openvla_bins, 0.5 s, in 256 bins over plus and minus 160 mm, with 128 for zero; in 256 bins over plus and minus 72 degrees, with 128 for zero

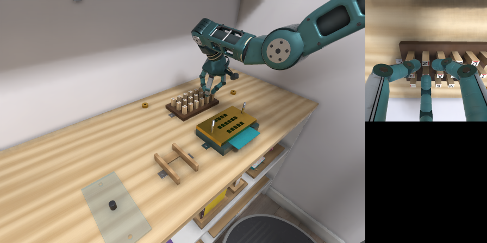R 109 -129 775, -13 69 71, -98 4 -21, 23, tips 0 -20 152, 17 10 152, -17 10 152. Base. Camera 1261, 2 -78 -63

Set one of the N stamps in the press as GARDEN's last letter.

128 141 138 128 129 128 40 128 128 128 128 128 128 128 128 128 128 128 128
